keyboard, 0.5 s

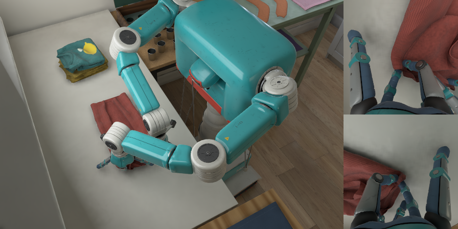R -43 1006 590, 0 100 0, 12 0 -99, 1, tips 0 -16 121, 89 0 115, 0 -1 122, -92 0 111. L -161 1004 543, -1 100 7, -6 -7 100, 3, tips 0 14 123, 92 0 112, 0 -2 126, -96 0 109. Base. Camera 1799, 1 79 61, 100 -1 0

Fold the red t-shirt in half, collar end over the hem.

R> x1 index -4 0 2 ring 9 0 6 L> x3 thumb 0 -20 -15 index -8 0 7 middle 0 26 -29 ring 9 0 8
